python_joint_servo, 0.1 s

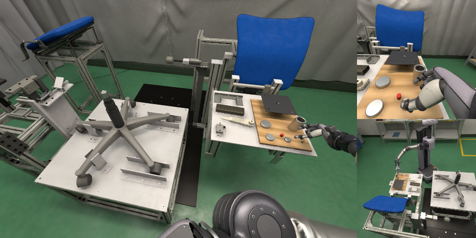R joints 103 142 80 77 118 42 -172, 120 -689 79, 65 17 -74, 25 -97 0, 32, tips 13 6 105, 13 66 106, 5 36 63, -9 34 56. Torso joints 608. Base. Head -35 48. Camera 113 -48 580, 55 -38 -74, -57 -82 0
arm.servo_j([1.792, 2.487, 1.390, 1.348, 2.053, 0.731, -2.999])
arm.gripper.move(0.032)
arm.move_thumb(0.013, 0.006, 0.105)
arm.move_index(0.013, 0.066, 0.106)
arm.move_middle(0.005, 0.036, 0.063)
arm.move_ring(-0.009, 0.034, 0.056)
torso.move(0.608)
base.move(0.000, 0.000, 0.000)
head.move(-0.612, 0.838)

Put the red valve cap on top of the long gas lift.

arm.servo_j([1.862, 2.492, 1.351, 1.331, 2.012, 0.728, -3.020])
arm.gripper.move(0.021)
arm.move_thumb(0.013, 0.015, 0.105)
arm.move_index(0.013, 0.059, 0.106)
torso.move(0.609)
